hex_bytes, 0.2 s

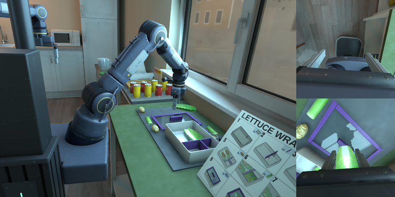R 182 423 1022, 0 100 0, 41 0 91, 51. L -518 187 967, 0 100 0, 98 0 18, 110. Base. Camera 530, 2 35 94, 100 -5 0

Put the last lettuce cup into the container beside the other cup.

70D5898057FB804B568F4800800800800800800000800800800
